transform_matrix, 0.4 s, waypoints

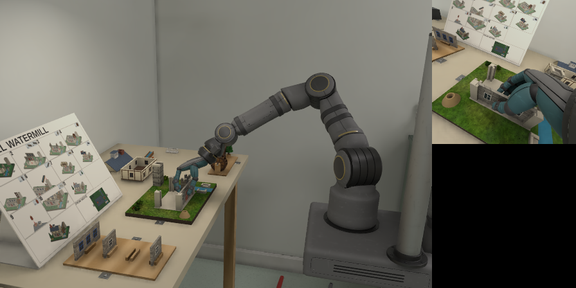R 548 5 48, -1 49 -87, 100 1 -1, 16, tips 13 24 105, 20 53 106, 5 53 105. Base. Camera 155 1111 566, 25 -92 -30, -97 -26 1
matrix: -0.004 1.000 -0.012 0.548 0.874 0.009 0.485 0.005 0.485 -0.009 -0.874 0.048; gripper: 0.016; thumb: 0.013 0.024 0.105; index: 0.020 0.053 0.106; middle: 0.005 0.053 0.105
base: 0.000 0.000 0.000

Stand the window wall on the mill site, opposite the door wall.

matrix: -0.004 1.000 -0.011 0.547 0.874 0.009 0.485 0.000 0.485 -0.008 -0.874 0.059; gripper: 0.020; thumb: 0.013 0.022 0.105; index: 0.020 0.057 0.105; middle: 0.005 0.057 0.105
